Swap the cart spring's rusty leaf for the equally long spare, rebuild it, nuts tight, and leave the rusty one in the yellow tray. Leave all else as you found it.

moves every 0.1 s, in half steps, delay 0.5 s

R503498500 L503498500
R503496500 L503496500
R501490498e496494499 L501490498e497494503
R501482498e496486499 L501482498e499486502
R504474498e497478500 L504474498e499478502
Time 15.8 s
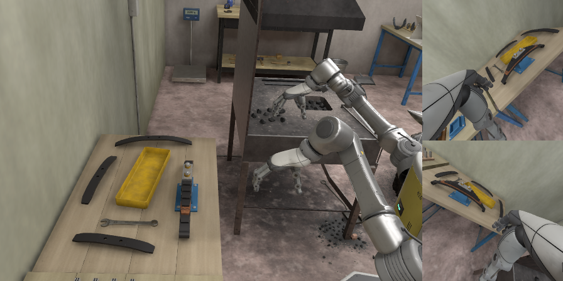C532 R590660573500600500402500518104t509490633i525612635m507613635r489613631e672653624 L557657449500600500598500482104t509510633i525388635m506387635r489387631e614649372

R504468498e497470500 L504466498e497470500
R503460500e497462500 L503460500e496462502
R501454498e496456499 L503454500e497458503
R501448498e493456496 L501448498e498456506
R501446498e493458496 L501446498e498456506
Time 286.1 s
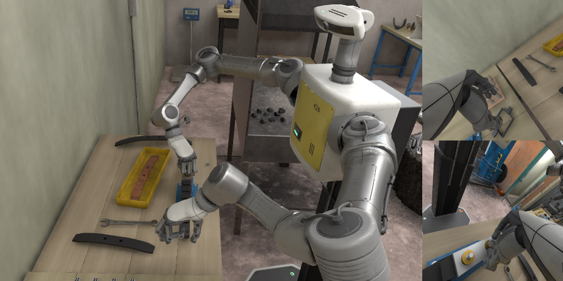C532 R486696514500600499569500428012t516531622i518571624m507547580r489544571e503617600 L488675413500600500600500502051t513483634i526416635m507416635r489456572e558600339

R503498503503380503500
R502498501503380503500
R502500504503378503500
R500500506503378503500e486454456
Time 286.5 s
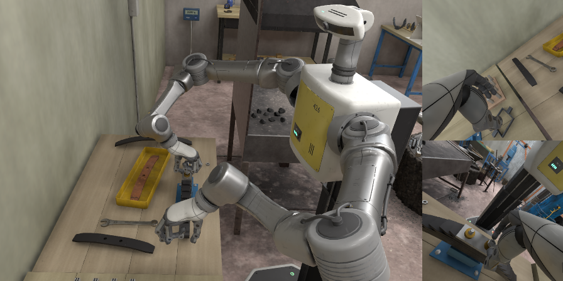C532 R487696513500600499600500509012t516531622i518571624m507547580r489544571e491617580 L488675413500600500600500502051t513483634i526416635m507416635r489456572e558600339

R499498504502380504500
R499496504500380503500
R502496504500378503500
R502498504500380503500
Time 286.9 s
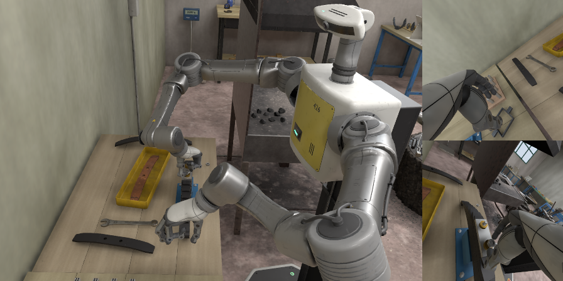C532 R487696513501600498555501583012t516531622i518571624m507547580r489544571e485612565 L488675413500600500600500502051t513483634i526416635m507416635r489456572e558600339

R499498504499380502500
R499498504500380500500
R500498503499380502500
R500498503499380502500
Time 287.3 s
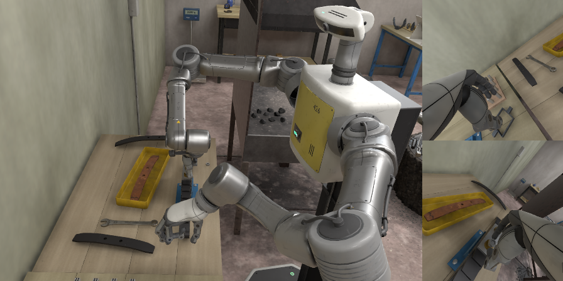C532 R487696514501600500469501595012t516531622i518571624m507547580r489544571e484602559 L488675412500600500600500502051t513483634i526416635m507416635r489456572e558600339

R502496501497380500500e551454600
R502496501498380499500e563480619
R500498506498378499500t500501500i500499500e561488601
R500500503497378497500t501505500i501495500e529464531
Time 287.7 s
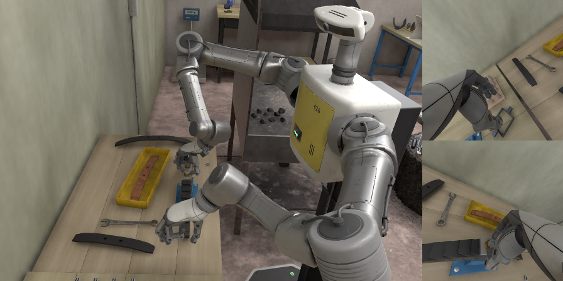C532 R487696514501600500406501535012t516531622i518571624m507547580r489544571e486591566 L488675413500600500600500502051t513483634i526416635m507416635r489456572e558600339

R495496496493380499500i501494500
R494492495493416499500t501506500i500499500
R496492499498466499500t501505500
Rt500502499i500498499
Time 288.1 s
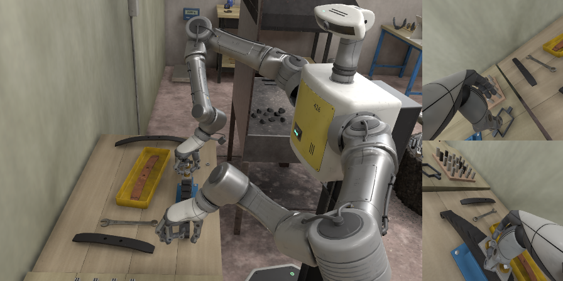C532 R487696514501600502414501449012t516531622i518571624m507547580r489544571e496583586 L488675413500600500600500502051t513483634i526416635m507416635r489456572e558600339

Rt500506497i501491497m500500498r500500499
R503500500498532499500t501511496i502487495m500500496r500500497
R503500497498572499500t501512496i502488495
R506500502500600500500t501513496m500500497r500500497e547628626
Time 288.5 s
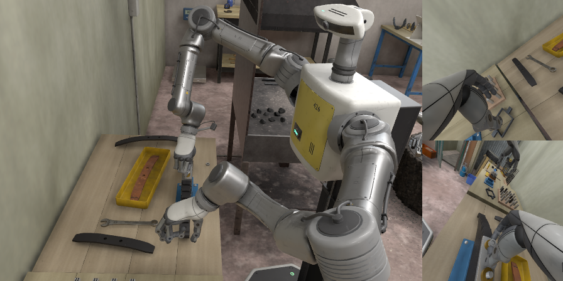C532 R486696514500600500478500403006t517535623i518567624m507547580r489544571e497571580 L488675413500600500600500502051t513483634i526416635m507416635r489456572e558600339

R505498507502616501500t501514495i501493497m500500497r500500497
R503496503500622503500t501512496i502491496m500500497r500500497e491608511
R503498500500622503500t501511496m500500497r500500497
R503498497500622503500t501510496i502489495m500500497r500501497e442574417
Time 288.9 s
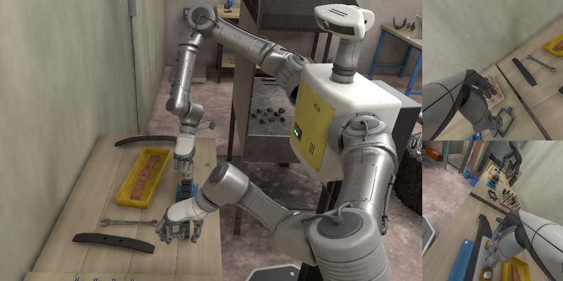C532 R486696514500600500472500404004t517536622i519564623m507547578r489544570e497572582 L488675413500600500600500502051t513483634i526416635m507416635r489456572e558600339

R504498498500622503500t501511496m500500497r500501497e439566399
R504498498500622503500t501511496m500500497r500501497
R504498498502622501500e458548399
R504498498503622500500t501511496i502490496m500501498r500501498e457498391
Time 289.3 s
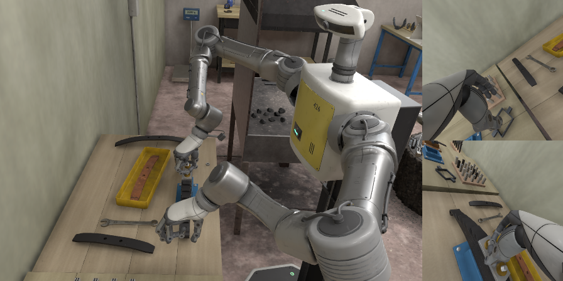C532 R486696514501600501412501453002t518538622i519565623m507547574r489544566e502597598 L488675413500600500600500502051t513483634i526416635m507416635r489456572e558600339

R504498498504622498500e462458395
R503498497503622500500e472444414
R500498497502622501500e487476451
R500496497500622500500
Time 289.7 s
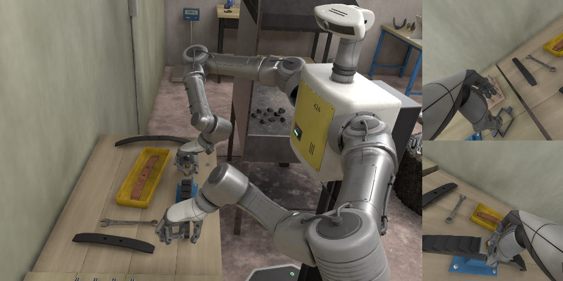C532 R487696514501600499408501540003t517537622i519565623m507547570r489545562e492612582 L488676413500600500600500502051t513483634i526416635m507416635r489456572e558600339

R500498500500622500500
R500500500500624500500
R500498500498622499500e516532546
R500498500498622499500
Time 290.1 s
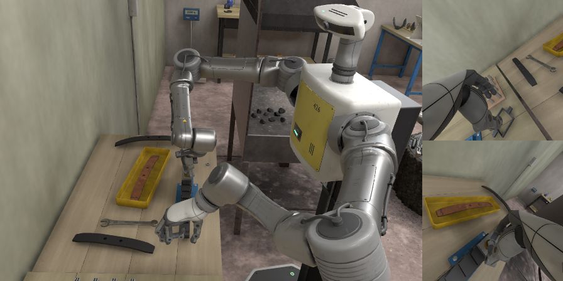C532 R487696514500600499474501596003t518537622i519565623m507548568r489546561e484607562 L488676413500600500600500502051t513483634i526416635m507416635r489456572e558600339

R499498502497620500500
R500498503499620502500e541532587
R500498503500620500500
R500498503497620500500
